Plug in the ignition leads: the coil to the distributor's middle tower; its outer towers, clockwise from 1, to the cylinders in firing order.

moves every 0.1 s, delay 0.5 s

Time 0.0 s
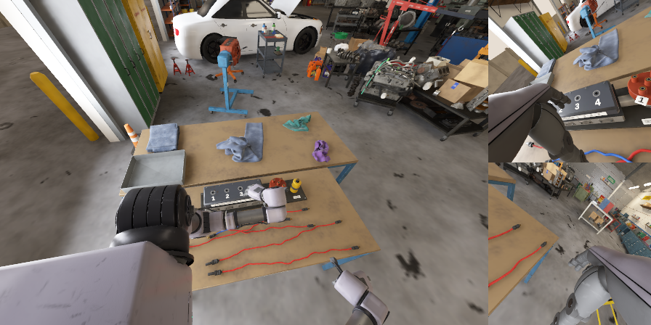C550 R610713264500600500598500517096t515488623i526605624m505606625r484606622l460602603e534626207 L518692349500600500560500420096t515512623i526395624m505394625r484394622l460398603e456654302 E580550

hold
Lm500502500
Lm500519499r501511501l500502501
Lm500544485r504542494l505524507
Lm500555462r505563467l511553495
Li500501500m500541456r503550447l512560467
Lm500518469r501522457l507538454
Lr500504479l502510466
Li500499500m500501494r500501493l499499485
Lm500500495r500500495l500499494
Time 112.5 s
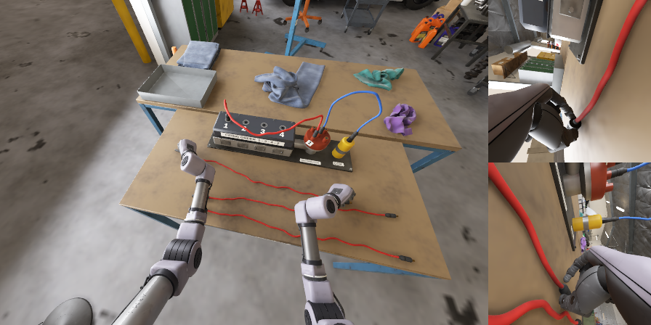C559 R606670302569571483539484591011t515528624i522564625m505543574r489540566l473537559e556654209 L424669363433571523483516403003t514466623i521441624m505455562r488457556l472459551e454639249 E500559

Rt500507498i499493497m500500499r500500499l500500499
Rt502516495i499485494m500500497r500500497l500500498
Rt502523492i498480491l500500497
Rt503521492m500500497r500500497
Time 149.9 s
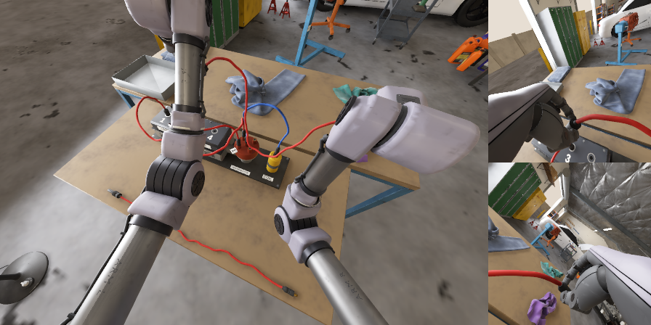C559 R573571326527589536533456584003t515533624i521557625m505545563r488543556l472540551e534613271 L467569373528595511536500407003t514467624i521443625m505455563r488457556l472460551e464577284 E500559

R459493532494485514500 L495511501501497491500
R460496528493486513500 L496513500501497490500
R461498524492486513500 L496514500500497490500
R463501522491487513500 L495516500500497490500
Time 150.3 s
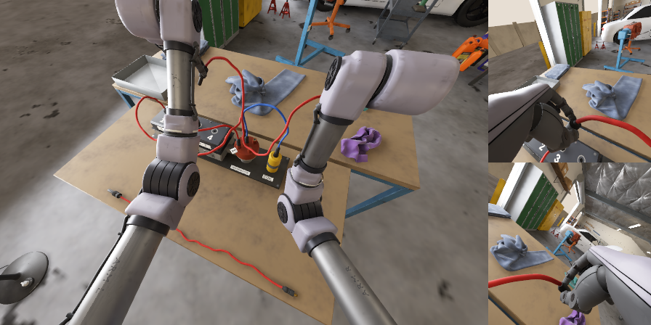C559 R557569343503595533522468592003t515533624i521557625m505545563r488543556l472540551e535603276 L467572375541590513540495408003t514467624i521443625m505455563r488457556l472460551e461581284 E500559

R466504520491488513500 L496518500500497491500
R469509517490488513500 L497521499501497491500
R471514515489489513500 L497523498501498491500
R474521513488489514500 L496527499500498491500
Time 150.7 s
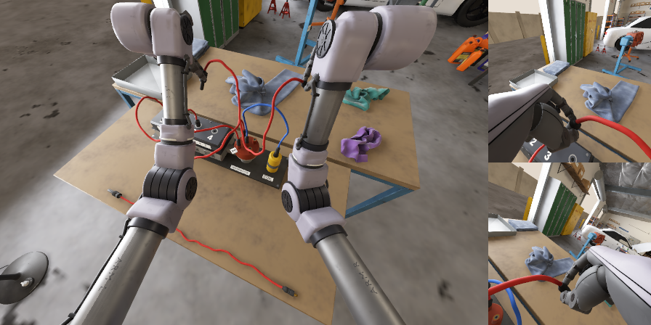C559 R539567354479596520508481598003t515533624i521557625m505545563r488543556l472540551e537594280 L466577375552584516543491410003t514467624i521443625m505455563r488457556l472460551e458588283 E500559

R477527511488490514500 L497529499500498491500
R482536510488491513500 L498534500500498491500
R485544507488491513500 L498537499500497492500
R490552504488492513500 L498539500501497492500
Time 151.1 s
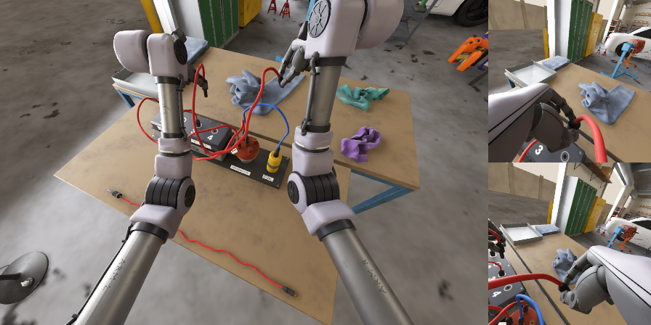C559 R525571361461592500493497600003t515533624i521557625m505545563r488543556l472540551e540587283 L464585375562576520545486412003t514467624i521443625m505455563r488457556l472460551e455597281 E500559

R494557501489493512500 L500540500501498493500t506480492i499518492
R496561499490495510500 L500541500500499495500
R498558497492496508500 L501536500500499497500t503480493i498521491
R499555496494497506500 L501534500
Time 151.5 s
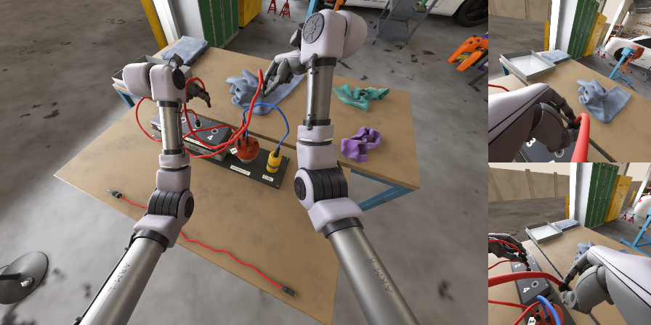C559 R516585364446581478478512597003t515533624i521557625m505545563r488543556l472540551e544588283 L464599375570568522546480414003t514467624i521443625m505455563r488457556l472460551e452609276 E500559

R500550495497498504500 L501530500500500499500
R500541495499499502500 L501524500t504479493
R500532496 L501518501
R500518498 L501510501
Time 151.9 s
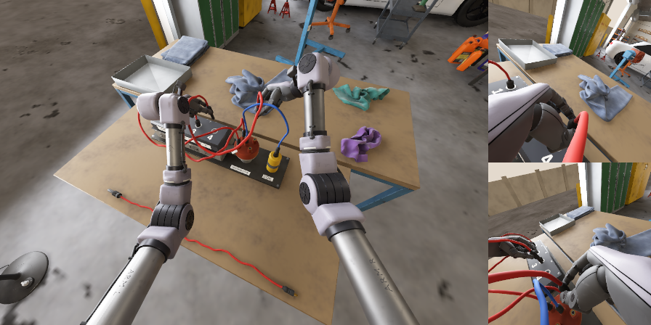C559 R514608364437568462468522592003t515533624i521557625m505545563r488543556l472540551e548595282 L464614375575562524546477414003t514467623i521442625m505455563r488457556l472460551e451618270 E500559

hold
L501501501t507478492i498521490
hold
hold
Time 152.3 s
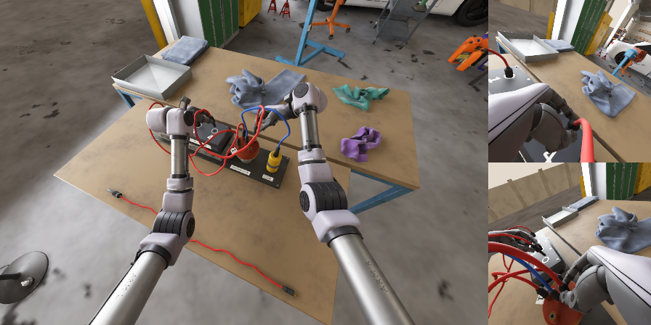C559 R513626361436564458465523591003t515533624i521557625m505545563r488543556l472540551e550602279 L464625375575562524546477414002t510467623i521444625m505455563r488457556l472460551e451622267 E500559

hold
hold
hold
hold
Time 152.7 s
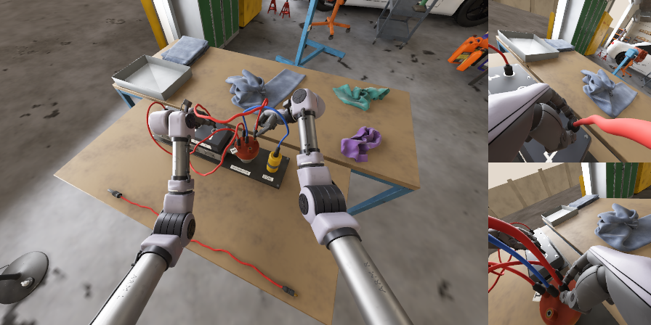C559 R513628361436564459465523591003t515533624i521557625m505545563r488543556l472540551e550604279 L464626375575562524547477415003t509467623i521443625m505455563r488457556l472460551e451623267 E500559

hold
hold
hold
hold
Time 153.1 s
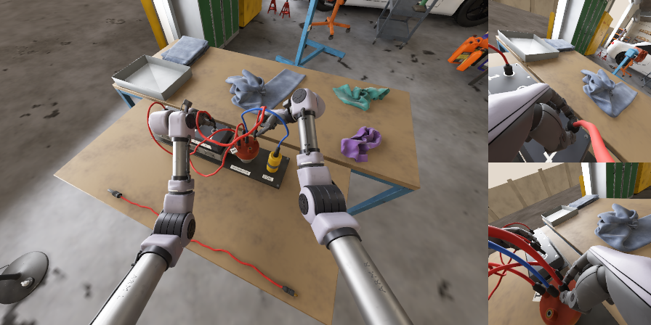C559 R513628361436564459465523591003t515533624i521557625m505545563r488543556l472540551e549603279 L464626375575562524547477415005t508468624i521442625m505455563r488457556l472460551e451623267 E500559

hold
hold
hold
hold
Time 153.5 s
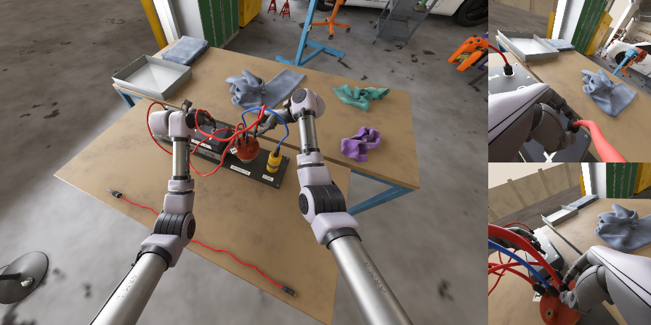C559 R513628361436564459465523591003t515533624i521557625m505545563r488543556l472540551e549603279 L464626375575562524547477415005t508469624i521442625m505455563r488457556l472460551e451623267 E500559

hold
hold
hold
hold
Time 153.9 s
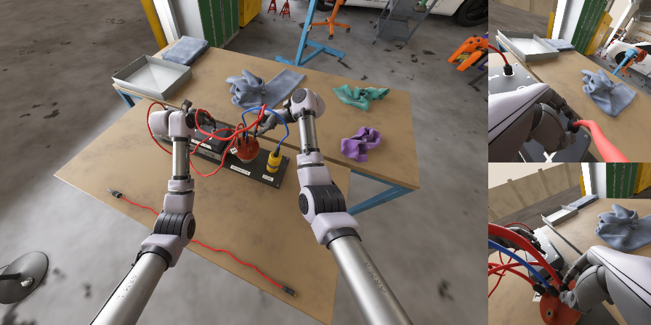C559 R513628361436564459465523591003t515533624i521557625m505545563r488543556l472540551e549603279 L464626375575562524547477415005t508469624i521442625m505455563r488457556l472460551e451623267 E500559

Rt505523491
hold
hold
R499500500501500499500 L501499501496500501500
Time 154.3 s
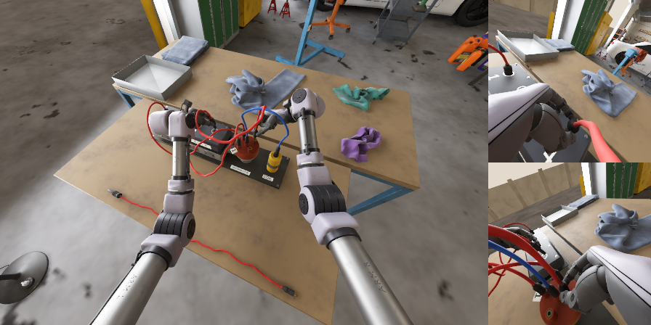C559 R513628361436564459465523591003t515533624i521557625m505545563r488543556l472540551e549603279 L464626375575562524547477414005t508469624i521442625m505455563r488457556l472460551e451623267 E500559

R499500499503500498500 L502499501492500504500
R499500499504500498500 L502498502489501506500
R500501499503500498500 L502499502489501506500
R500501500503500498500 L502499502491500504500
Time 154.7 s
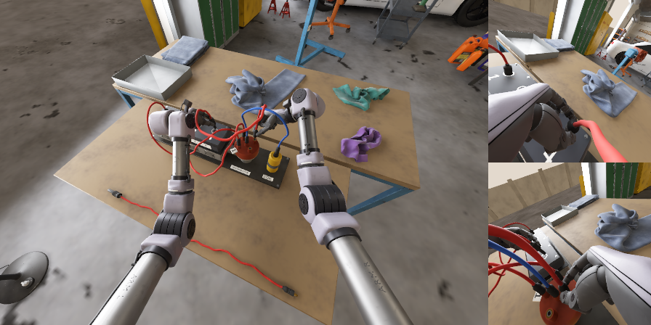C559 R513628361436564459465523591003t515533624i521557625m505545563r488543556l472540551e549603279 L464626375575562524547477414005t508469624i521442625m505455563r488457556l472460551e451623267 E500559

R500501500503500498500 L502500502493500503500
L501500501495501502500
hold
hold
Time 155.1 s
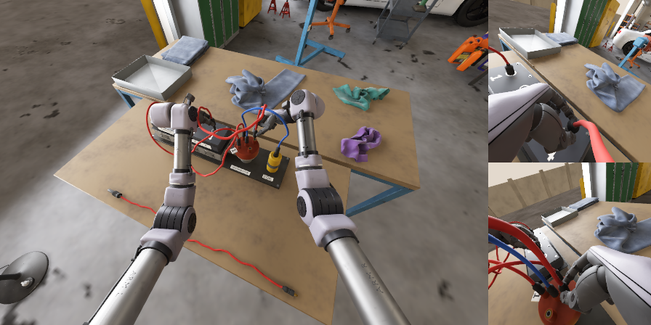C559 R513628361437568462466520592003t515533624i521557625m505545563r488543556l472540551e548606277 L464626375571569516548469418005t508469624i521442625m505455563r488457556l472460551e453616271 E500559

L500501500500500500500
hold
hold
hold
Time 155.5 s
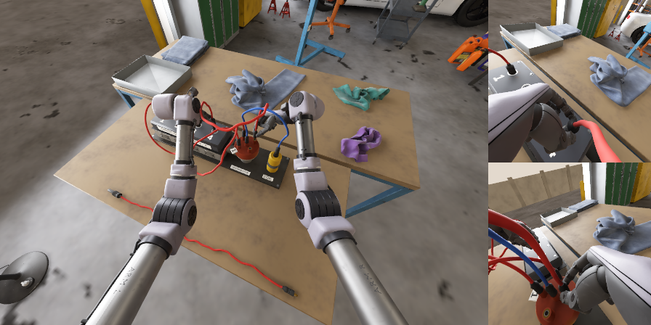C559 R513628361439570464466518592003t515533624i521557625m505545563r488543556l472540551e548607277 L465626375568572510549465420005t508469624i521442625m505455563r488457556l472460551e453612274 E500559

R500500500500500499500 L501500501
R500500500500500497500 L501502502
R499500501500500497500 L501503502501501500500
R499501501 L500503501
R500502500501500499500 L500503501500500500500
R501503500 L501504501
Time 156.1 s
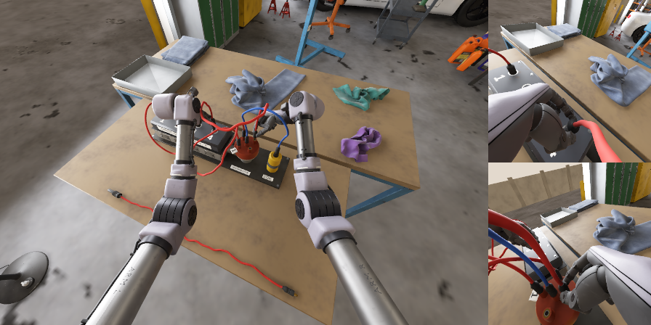C559 R513628361439570463466519592003t515533624i521557625m505545563r488543556l472540551e548607277 L465626375568573511550465420005t508469624i521442625m505455563r488457556l472460551e454612274 E500559

R500504500 L501505500
R500504500 L501507500
R500504500 L500507500
R500503500 L501507500
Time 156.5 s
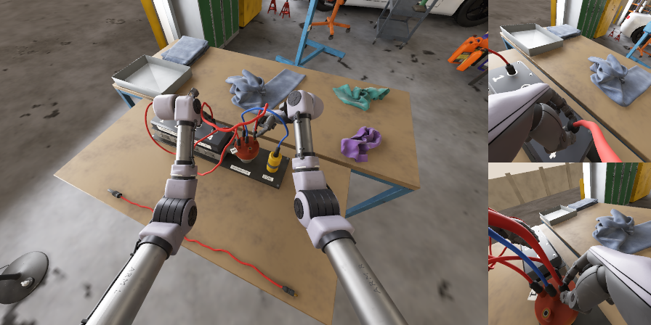C559 R513629361441572464467519592003t515533624i521557625m505545563r488543556l472540551e547607277 L465627375568573511550466420005t508469624i521442625m505455563r488457555l472460551e454613273 E500559

R500504500 L501505500
L501504500
R500502499
hold
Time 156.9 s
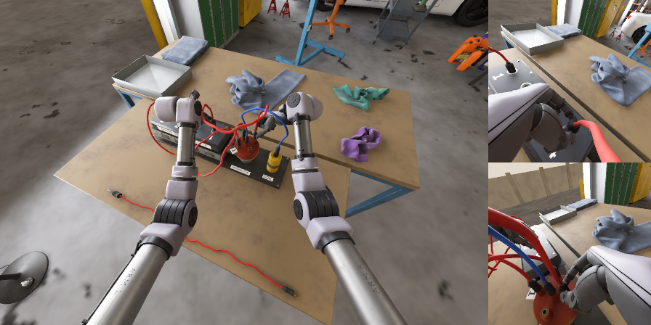C559 R513630361441572464467519592003t515533624i521557625m505545563r488543556l472540551e547608276 L465629375567573512550466420005t508469624i521442625m505455563r488457555l472460551e454614273 E500559

hold
hold
hold
hold
